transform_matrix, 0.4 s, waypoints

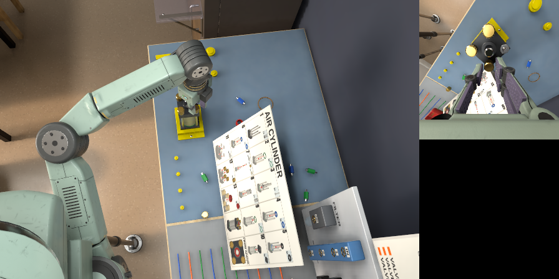R 507 458 1010, 0 -1 -100, 72 69 0, 25. Base. Camera 466 32 1938, 7 32 -95, 99 -14 2
matrix: -0.693 0.721 0.002 0.507 0.721 0.693 -0.007 0.458 -0.006 -0.004 -1.000 1.010; gripper: 0.025
base: 0.000 0.000 0.000

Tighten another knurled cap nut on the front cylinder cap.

matrix: -0.879 0.476 0.003 0.506 0.476 0.879 -0.009 0.458 -0.007 -0.006 -1.000 1.001; gripper: 0.013
